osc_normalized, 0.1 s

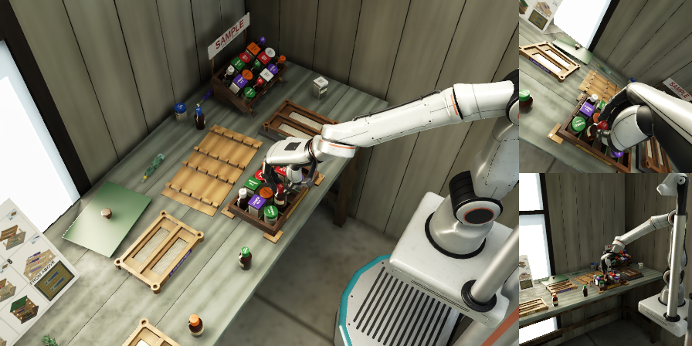R 532 197 138, 1 1 -100, 100 0 1, 12, tips 21 50 176, 33 85 178, 8 82 177, -15 61 79, -31 59 72. Base. Camera 104 950 1288, 35 -52 -78, -84 -55 -1

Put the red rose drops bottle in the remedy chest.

[0.000, 0.000, -0.030, 0.000, 0.000, 0.000, 1.00, 0.000, 0.000, 0.000, 0.000, 0.000, 0.000, 0.000, 0.000, 0.000, 0.000, 0.000, 0.000, 0.000, 0.000, 0.000, 0.000, 0.000, 0.000]
